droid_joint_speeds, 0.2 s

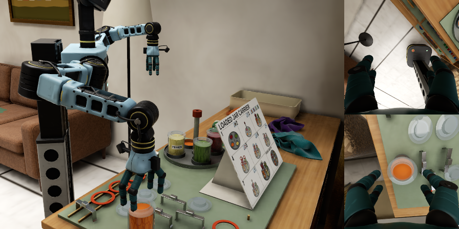R joints 74 124 -88 101 97 -78 -64, 209 -623 148, 0 0 -100, 75 66 0, 85, tips 18 -51 131, 19 51 131, -19 51 131, -19 -51 131. L joints 164 75 -143 121 113 -99 130, 363 323 310, 0 0 -100, 0 -100 0, 112, tips 19 66 131, 19 -66 131, -19 -66 131, -19 66 131. Torso joints 705. Base. Camera 131 -1351 611, 19 93 -31, 98 -19 3

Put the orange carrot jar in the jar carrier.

[0.00, -0.02, 0.00, 0.00, 0.00, 0.01, 0.02, 0.23, 0.000, 0.000, 0.000, 0.000, 0.000, 0.000, 0.000, 0.000, 0.000, 0.000, 0.000, 0.000, 0.00, 0.00, 0.00, 0.00, 0.00, 0.00, 0.00, 0.00, 0.000, 0.000, 0.000, 0.000, 0.000, 0.000, 0.000, 0.000, 0.000, 0.000, 0.000, 0.000, 0.000, 0.000, 0.000, 0.00]
